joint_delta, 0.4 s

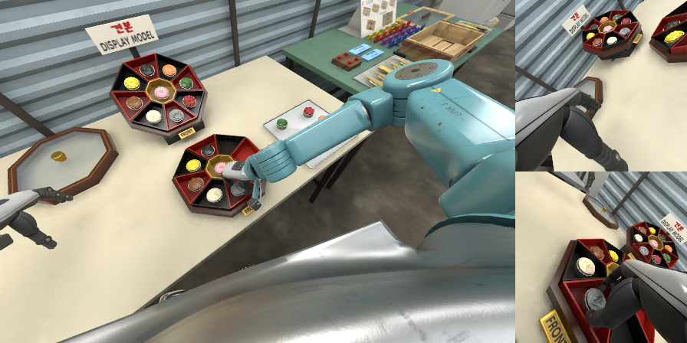R joints 85 34 -112 125 29 -57 72, 385 -47 40, 0 0 -100, 77 64 0, 27, tips 15 18 124, 15 74 125, 7 45 62. L joints 109 93 -122 127 51 -46 46, 407 391 102, 0 0 -100, -100 5 0, 96, tips 15 12 123, 21 -105 124, 4 -105 125. Torso joints 337. Base. Head -19 57. Camera 124 -22 529, 51 -17 -84, -32 -95 0

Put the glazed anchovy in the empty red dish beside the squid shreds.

R500500500500499500500502t500498500i500502500m500500500 Lt500500500i500500500m500500500 E501500
